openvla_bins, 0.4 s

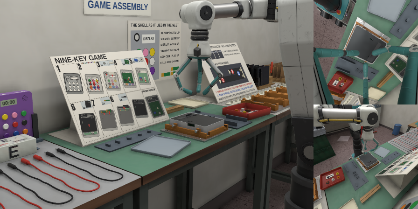R 141 -17 1242, -1 98 22, -76 -15 64, 40, tips 0 -27 168, 23 13 167, -23 13 167. Camera 1151, 1 -98 -22

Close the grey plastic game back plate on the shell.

128 127 128 128 128 128 59 128 128 128 128 128 128 128 128 128
